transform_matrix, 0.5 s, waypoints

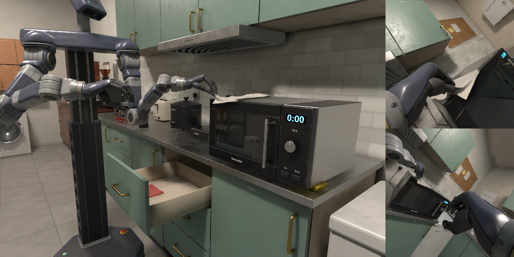R 600 -22 1192, 35 66 -67, 31 59 74, 26, tips 15 27 124, 21 67 125, 4 67 125, -13 68 122, -28 69 109. L 585 392 1219, 56 56 -62, -44 -43 -79, 0, tips 14 -42 126, 22 -53 126, 4 -51 127, -13 -47 121, -28 -49 109. Camera 1411 -347 1271, -78 59 -19, 60 80 0
right matrix: -0.884 0.311 0.349 0.600 0.468 0.590 0.658 -0.022 -0.002 0.745 -0.667 1.192; gripper: 0.026; thumb: 0.015 0.027 0.124; index: 0.021 0.067 0.125; middle: 0.004 0.067 0.125; ring: -0.013 0.068 0.122; little: -0.028 0.069 0.109
left matrix: 0.704 -0.440 0.558 0.585 -0.710 -0.431 0.557 0.392 -0.004 -0.788 -0.616 1.219; gripper: 0.000; thumb: 0.014 -0.042 0.126; index: 0.022 -0.053 0.126; middle: 0.004 -0.051 0.127; ring: -0.013 -0.047 0.121; little: -0.028 -0.049 0.109

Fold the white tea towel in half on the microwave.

right matrix: -0.884 0.311 0.349 0.600 0.468 0.590 0.658 0.019 -0.001 0.745 -0.667 1.192; gripper: 0.043; thumb: 0.015 0.018 0.124; index: 0.021 0.076 0.125; middle: 0.004 0.076 0.125; ring: -0.013 0.077 0.122; little: -0.028 0.078 0.109
left matrix: 0.613 -0.506 0.607 0.589 -0.790 -0.404 0.461 0.397 0.012 -0.762 -0.648 1.226; thumb: 0.017 -0.063 0.119; index: 0.020 -0.044 0.123; middle: 0.004 -0.044 0.124; little: -0.028 -0.050 0.109
